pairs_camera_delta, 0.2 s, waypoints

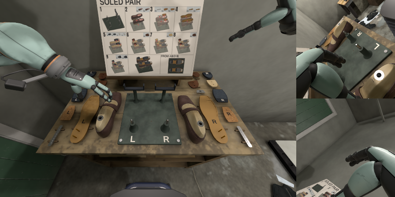R 210 -197 236, -85 5 52, -42 -66 -62, 81, tips 13 -10 103, 18 89 104, 3 90 105. L -185 2 345, 0 64 77, -100 1 0, 81, tips 13 10 103, 18 -89 104, 3 -90 105. Base. Head 0 33. Camera 415, 0 -64 -77

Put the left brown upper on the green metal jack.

R: position x=-13 y=+74 z=+38 rotation rx=-3.8 ry=+2.6 rz=-21.3 thumb thumb_x=+0 thumb_y=+0 thumb_z=+0 index index_x=+0 index_y=+0 index_z=+0 middle middle_x=+0 middle_y=+0 middle_z=+0 | L: position x=+1 y=+0 z=+0 rotation rx=+0.2 ry=+0.5 rz=-0.2 | base forward=+0 left=+0 turn_left=+0.0 | head pan=-0.2 tilt=-0.2
